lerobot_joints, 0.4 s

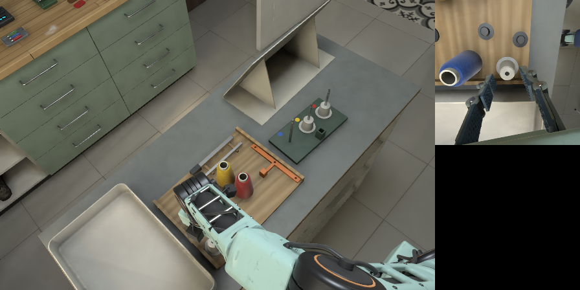R joints -67 40 -54 112 43 50 65, 438 185 89, 0 -1 -100, -97 -25 0, 50. Torso joints 398. Base. Camera 176 304 968, 44 -31 -84, -69 -71 -9
{"j1.pos": -66.6, "j2.pos": 40.4, "j3.pos": -54.2, "j4.pos": 112.4, "j5.pos": 42.8, "j6.pos": 50.0, "j7.pos": 64.8, "grip.pos": 36, "t1.pos": 398.2, "forward.pos": 0.0, "left.pos": 0.0, "turn_left.pos": 0.0}

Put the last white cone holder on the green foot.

{"j1.pos": -65.4, "j2.pos": 41.7, "j3.pos": -52.4, "j4.pos": 112.7, "j5.pos": 44.3, "j6.pos": 48.3, "j7.pos": 63.7, "grip.pos": 36, "t1.pos": 398.2, "forward.pos": -0.1, "left.pos": 0.0, "turn_left.pos": 0.0}
